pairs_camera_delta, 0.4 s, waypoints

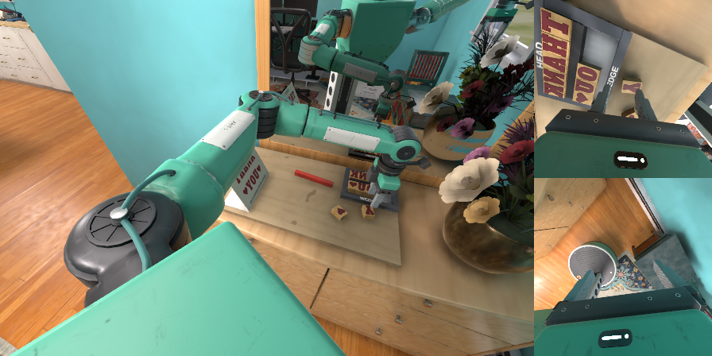R 526 351 21, 0 71 70, 64 54 -54, 110. L 342 62 693, 0 72 70, -18 68 -71, 46. Base. Head 50 44. Camera 614, 0 -71 -70

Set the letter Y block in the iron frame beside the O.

R: position x=+0 y=+0 z=+0 rotation rx=+0.0 ry=+0.1 rz=+0.0 | L: position x=-7 y=+17 z=-9 rotation rx=-0.1 ry=-2.1 rz=-2.0 | base forward=+0 left=+0 turn_left=+0.0
